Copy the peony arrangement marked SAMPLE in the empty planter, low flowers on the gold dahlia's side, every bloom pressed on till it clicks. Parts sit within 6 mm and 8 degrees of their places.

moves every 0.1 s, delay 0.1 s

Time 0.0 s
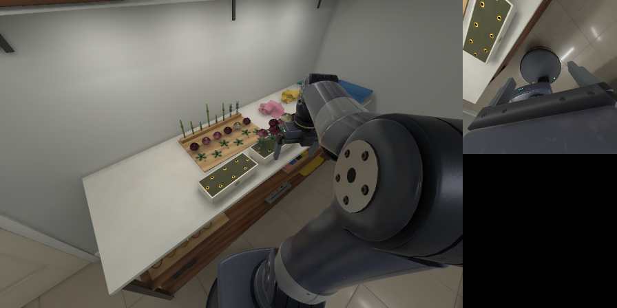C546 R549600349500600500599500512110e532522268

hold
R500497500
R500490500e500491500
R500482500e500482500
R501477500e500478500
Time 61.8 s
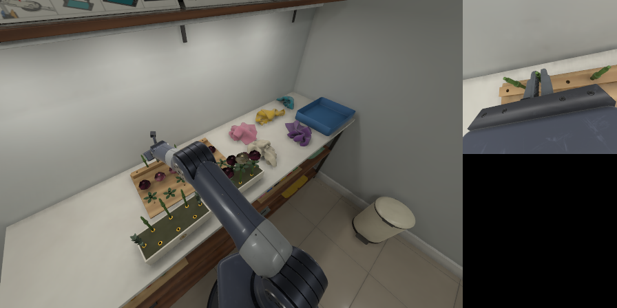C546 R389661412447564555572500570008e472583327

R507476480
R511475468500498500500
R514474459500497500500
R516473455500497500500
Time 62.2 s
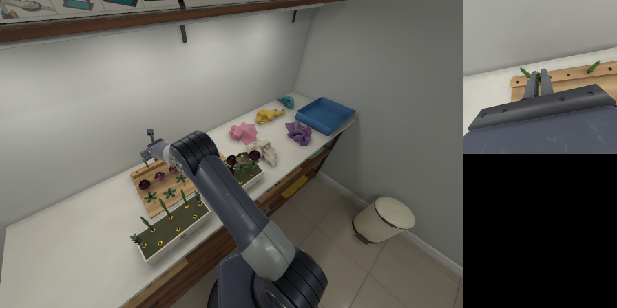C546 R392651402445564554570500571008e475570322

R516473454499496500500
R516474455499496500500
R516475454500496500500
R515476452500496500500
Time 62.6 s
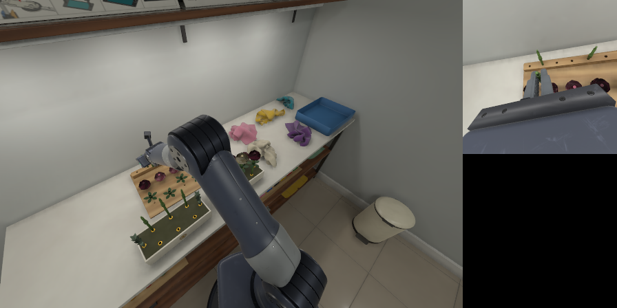C546 R399640382442564551566500575008e482551310

R516477453500496500500
R516479451500495500500
R516482451499495500500
R516484450499494499500
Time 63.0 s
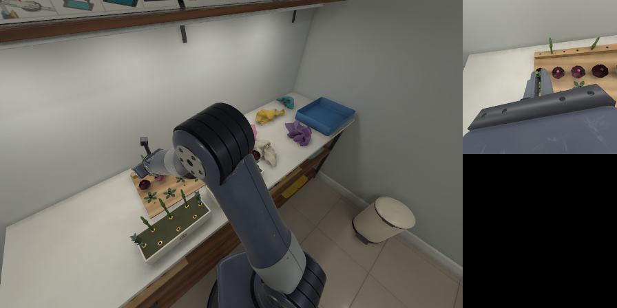C546 R406630362439564547561500579008e491538297

R516485449499494499500
R516487449499493499500
R516488448500493499500
R516491448501492501500
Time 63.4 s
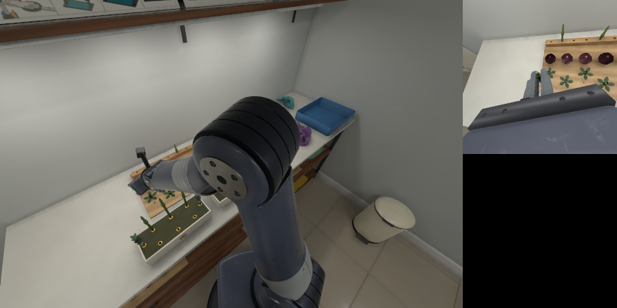C546 R412625343436565541554500584008e502529285

R515496449501492503500
R515507451500492502500
R514519453500492500500
R512532460500493499500
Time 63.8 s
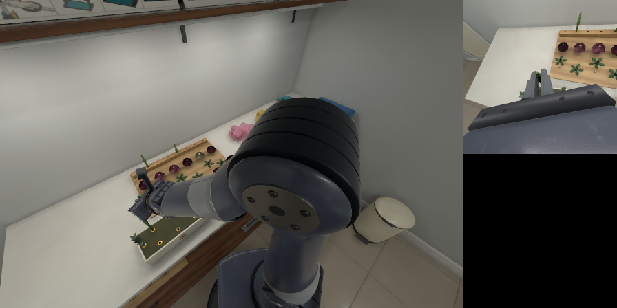C546 R420625319430563533543500590008e511524276

R510542469499494498500
R507546476499495499500
R506545482499496500500
R505538487500497500500
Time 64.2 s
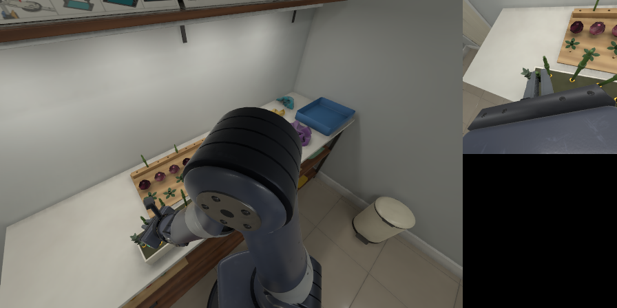C546 R423644306429564527536500593008e501528277

R504528490500498500500
R503515494
R502505498500499500500
hold
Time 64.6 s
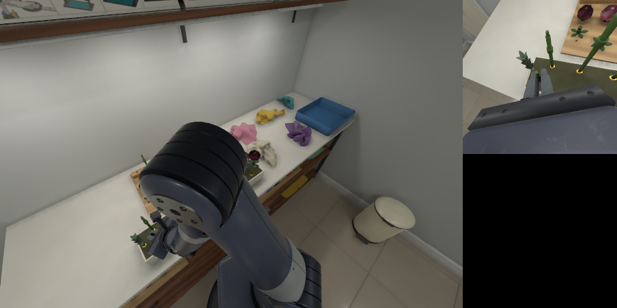C546 R425654302428565525533500594008e488534280

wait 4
R501499501
hold
hold
hold
R501505500
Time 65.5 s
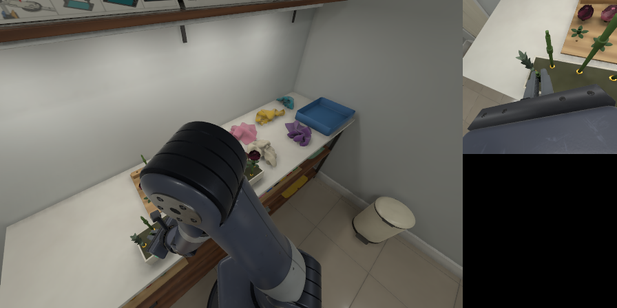C546 R425654303428565525533500595008e488534281

R501510499
R501511499
R502510500
R502511500
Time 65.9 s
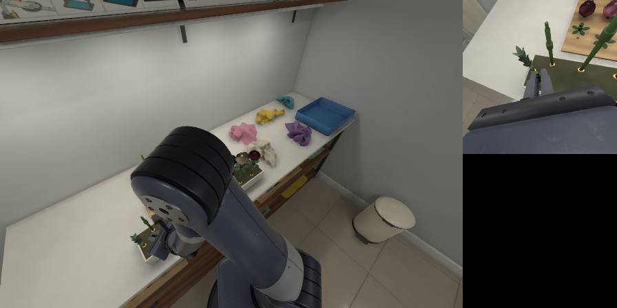C546 R425658302428565525533500595008e484537282

R501513500
R501515500
R501513500
R501508500
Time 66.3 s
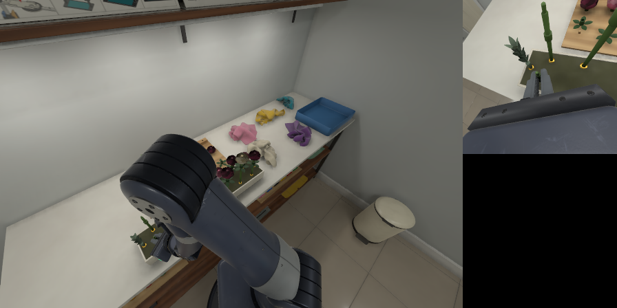C546 R425664302428564525533500595008e478542284

hold
hold
hold
R501499500500500501519
hold
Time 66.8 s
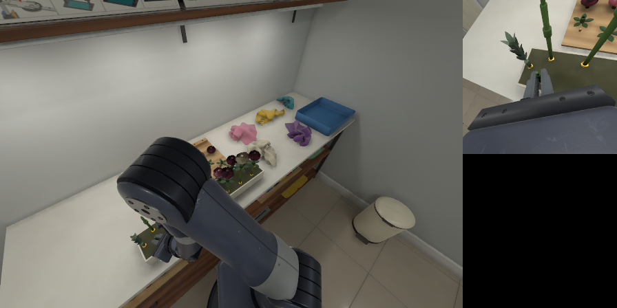C546 R425666302428565525533500595008e476544285

hold
hold
hold
hold
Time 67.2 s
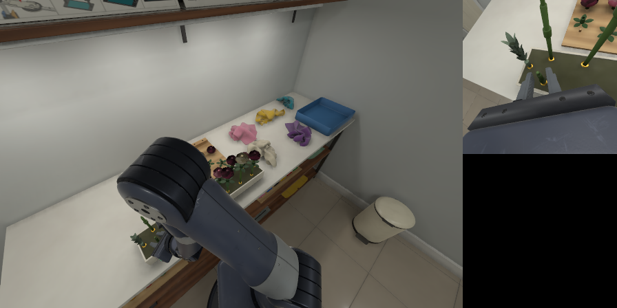C546 R425666302427564525533500595027e476544285

R507496498
R516489495
R521482494
R520478496500501500500
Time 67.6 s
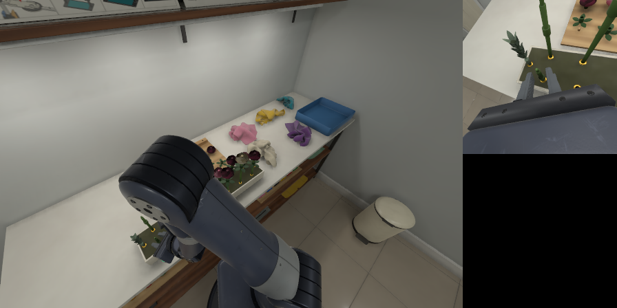C546 R427665302428564525533500595027e478542284

R512472503500502500500
R501463513500503500500
R492457520500504500500
R489455523500505500500
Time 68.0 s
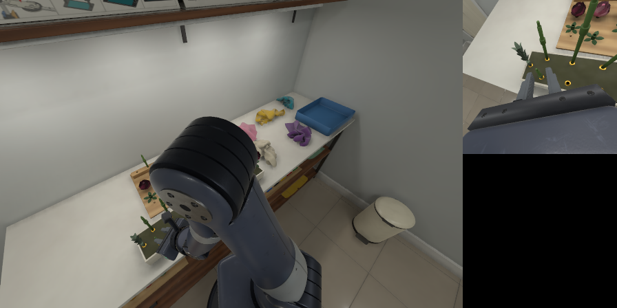C546 R432651303428564527535500594027e494531280

R488456527500505500500
R486461531500506500500
R483466537500507500500
R480475542500507500500
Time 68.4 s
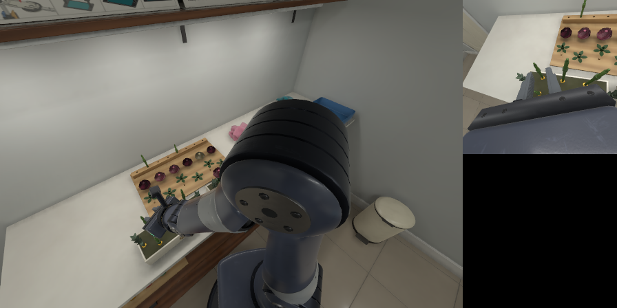C546 R426632315430564533542500591027e511525275

R479486546500507499500
R478495547499506498500
R478500548499506498500
R478504549500506500500
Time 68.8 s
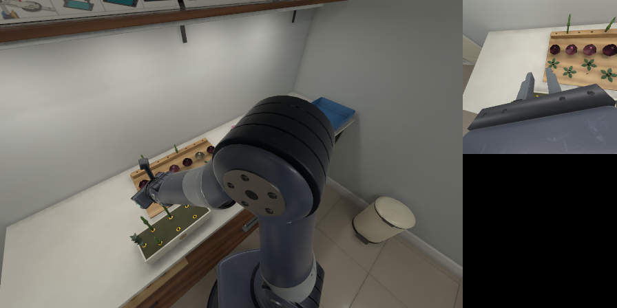C546 R417625333435566538551500586027e506526281

R479507549501506502500
R479509548502505502500
R479513548502505502500
R479518545501504501500
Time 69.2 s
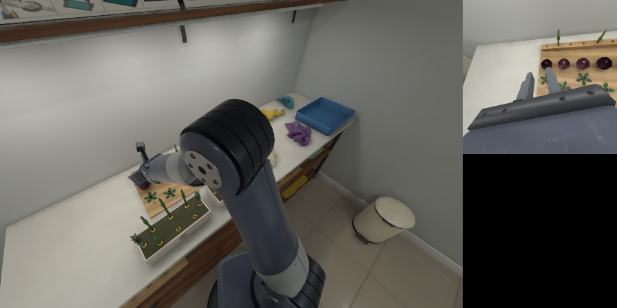C546 R408628352438566543557500582027e495534292

R480522542501504500500
R482527540501503500500
R483531538500503501500
R484534535500503501500
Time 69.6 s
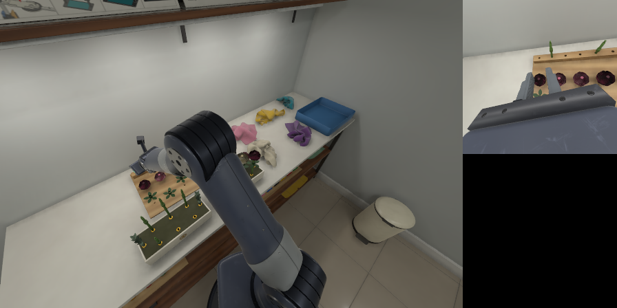C546 R397638373441565548563499578027e484546304

R484537534
R485537532501502500500
R487532527
R490524520500501501500
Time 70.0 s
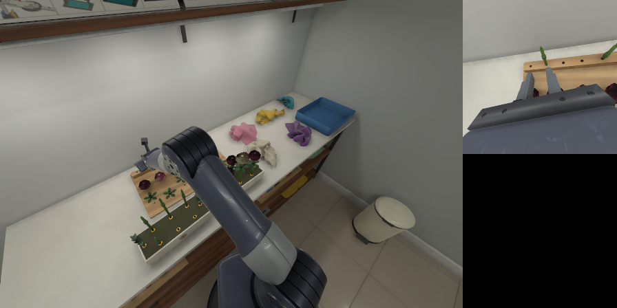C546 R389654389443565550565500576027e474564315

R495515513500501501500
R499505504
hold
hold
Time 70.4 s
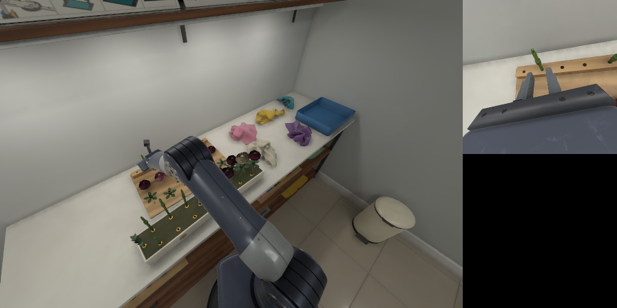C546 R386662395443565551567500575027e471573320

hold
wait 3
R501499498
hold
R501498499
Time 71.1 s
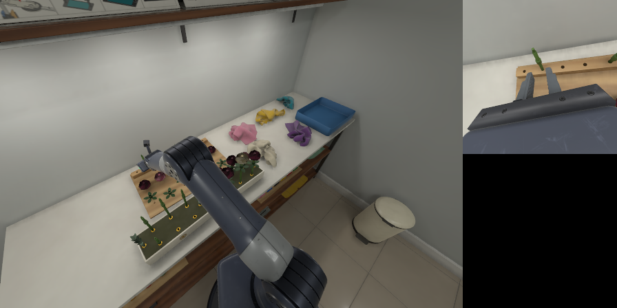C546 R386662394443565551566500575027e471573320

hold
R500499501
R493505507
R486511514
R485512514
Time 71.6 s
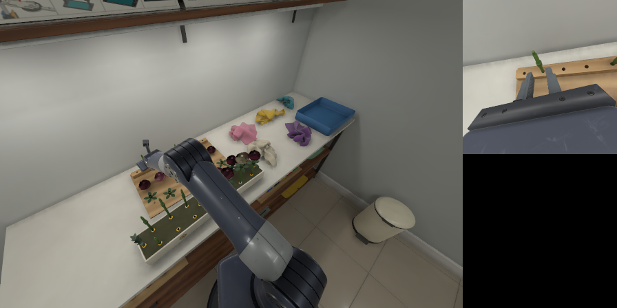C546 R384663397443565551566500575027e470575320

R488508512
R489506510
R491506509
R495504505
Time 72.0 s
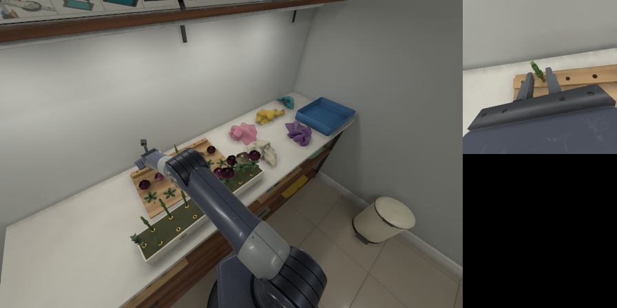C546 R379667402443565550566500575027e467586323

R499500501
hold
R501499499501500500473
hold
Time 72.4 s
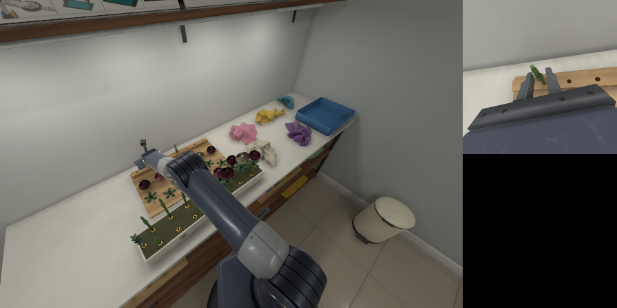C546 R377668403443565551566500575027e467590324

hold
hold
hold
hold
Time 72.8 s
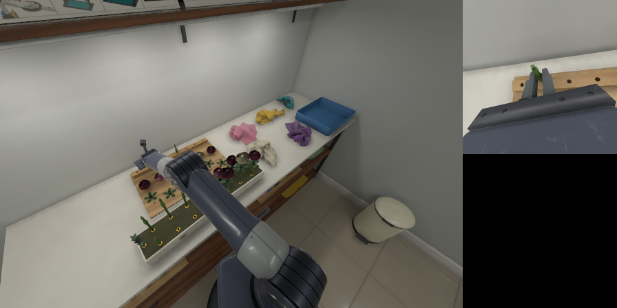C546 R377669403443564551566500575013e467590324

R501497499
R501488499
R501479499
R501474499
R502475498
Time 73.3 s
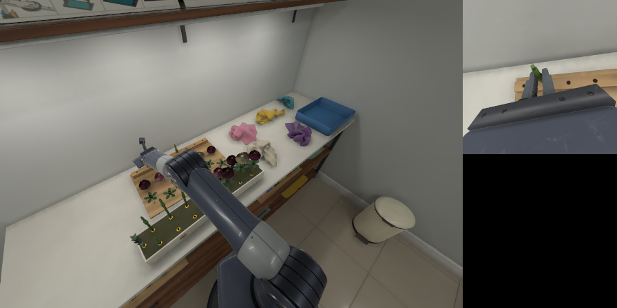C546 R377664403443564551566500575013e467587323

R505476491
R509477483500499500500
R514476472500498500500
R519475463500498500500
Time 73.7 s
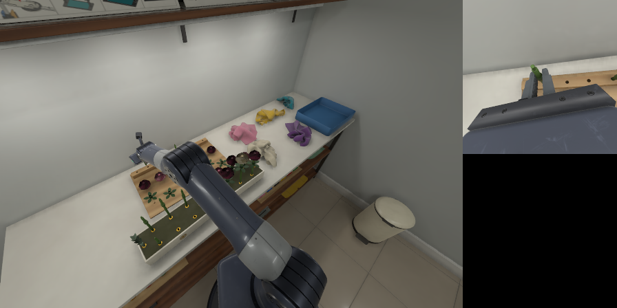C546 R378655400443564551566500575013e470576320

R521474459500498500500
R521474458499497500500
R521475458499497500500
R521476457500497500500
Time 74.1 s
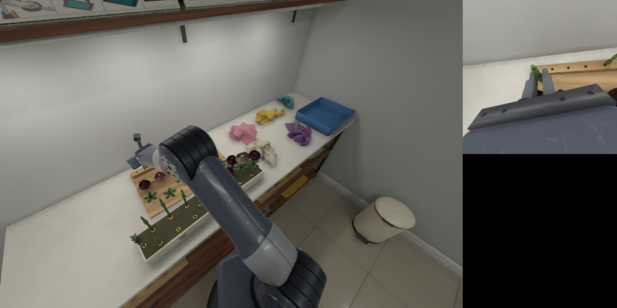C546 R386645385441564549564500577013e477557310

R521478456500496500500
R522479455499496500500
R522483455499496499500
R523485453500495499500
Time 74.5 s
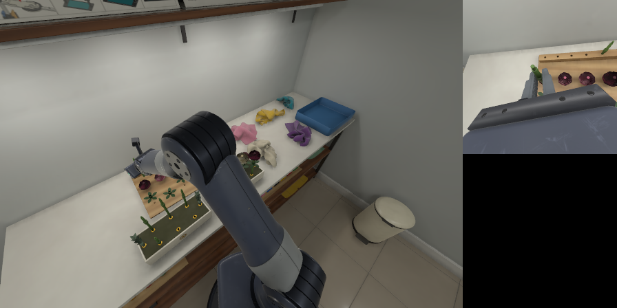C546 R396634364438564545559500581013e486542299

R523488453499495499500
R523491452499495499500
R522493454500495500500
R522494456501495502500
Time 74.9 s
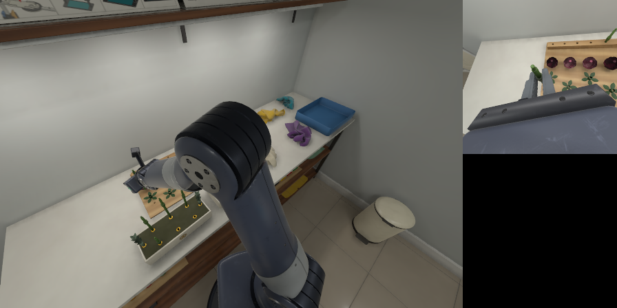C546 R405629347436565541554500584013e497532288

R526494457501495502500
R531495459500496500500
R537499466499498499500
R542505475
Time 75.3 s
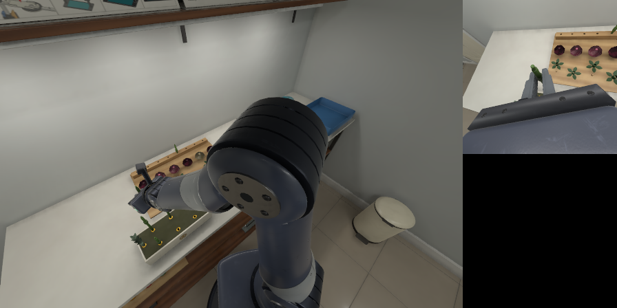C546 R418626326432563536547500588013e508526278

R539519484
R531535490500501500500
R522544494
R517546496500501500500
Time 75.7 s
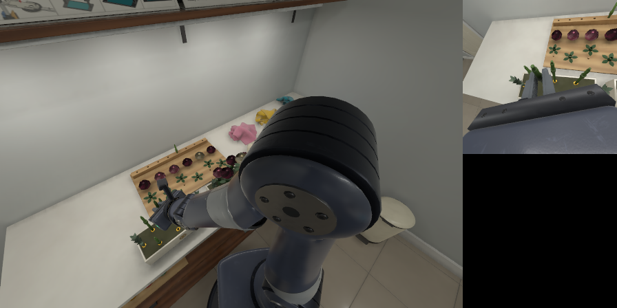C546 R433634318432564536547500588013e512524276

R513538497
R510529498500501500500
R507516498
R503505499
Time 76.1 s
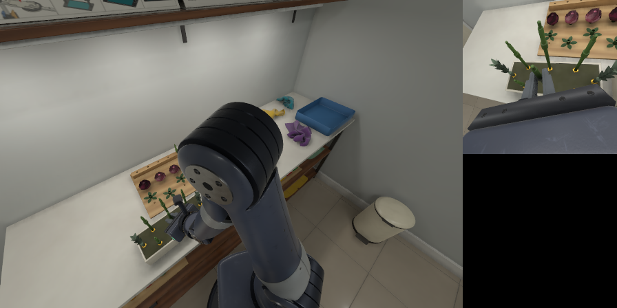C546 R439651316433564537548500588013e496531285

hold
hold
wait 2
R501500501
hold
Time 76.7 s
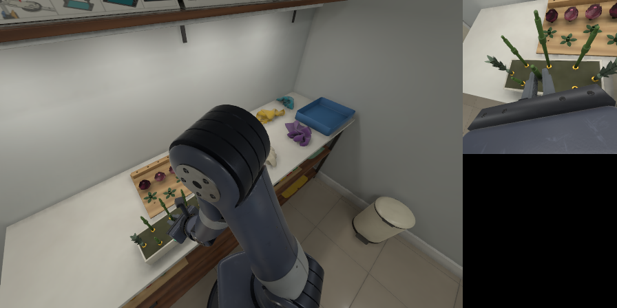C546 R440653316433564537548500587013e495532286

R500500501
hold
hold
hold
R501504500
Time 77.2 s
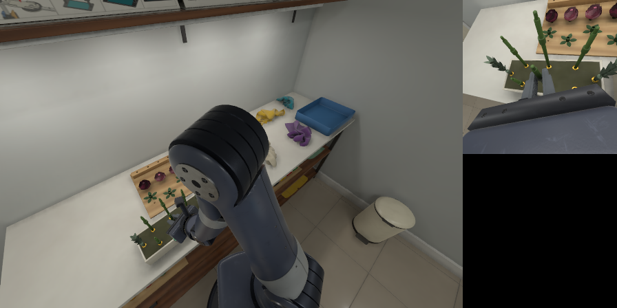C546 R440653317433564537548500587013e494532286

R501509499
R501511500
R501510500
R501511500
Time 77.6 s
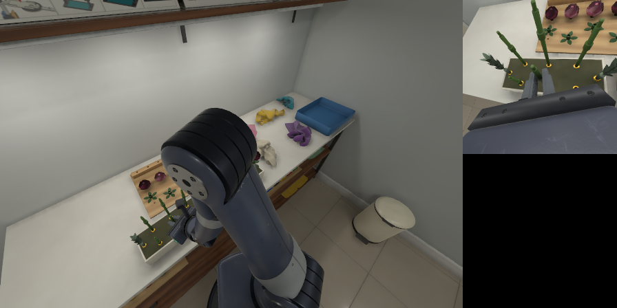C546 R440657316433564537548500587013e490535289

R501513500
R501514500
R501513500
R502508500
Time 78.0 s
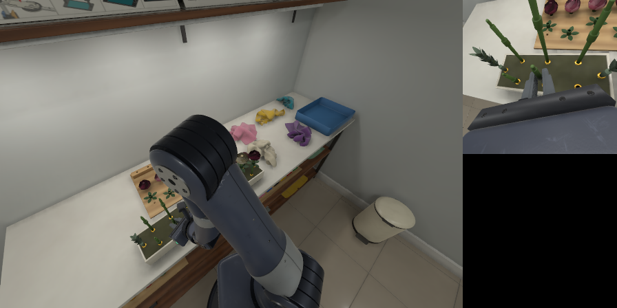C546 R440662316433564537548500587013e484540292

hold
hold
hold
hold
R501500500500500500514
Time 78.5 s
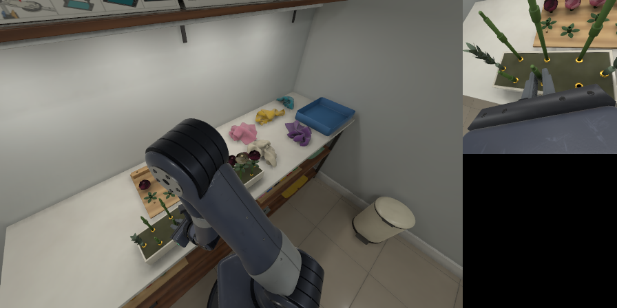C546 R440664317433564537548500587013e482542294

hold
hold
hold
R506495497
